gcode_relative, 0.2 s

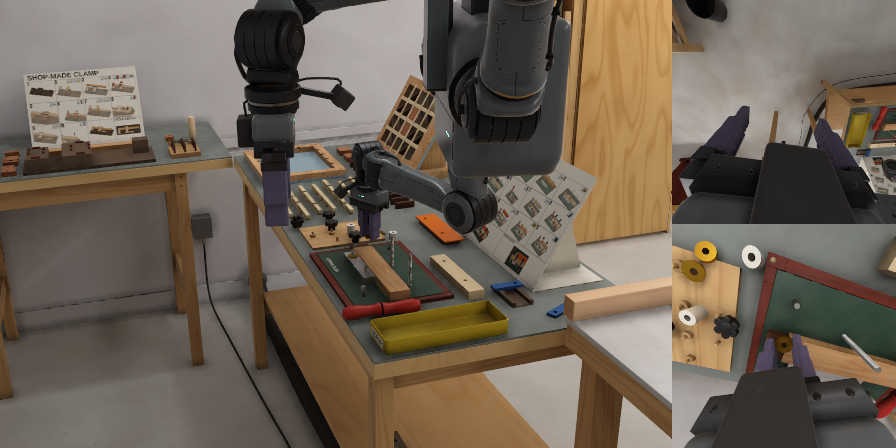R 195 -523 66, -1 -1 -100, -68 73 0, 24. L 371 466 513, 0 0 -100, 0 -100 0, 94. Base. Camera 314 1497 883, -2 -93 -36, -100 3 -2

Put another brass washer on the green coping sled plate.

T1 G91 G1 X2.3 Y46.2 Z2.4 A-0.2 B-0.1 C-8.2 S0.3
